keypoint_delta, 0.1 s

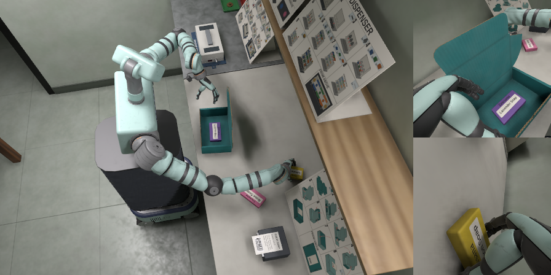R 347 1512 647, 48 87 -12, 24 0 97, 72, tips 13 -4 105, 18 81 106, 3 81 105. L -62 1330 962, -23 90 -38, -97 -17 18, 72, tips 13 3 105, 18 -82 105, 4 -81 105. Base. Camera 1526, -4 87 49, 100 4 0

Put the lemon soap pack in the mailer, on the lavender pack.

R500499500503500512497500489t500508500i500493500m500492500 L500500500496499501504501499t500500500m500500500
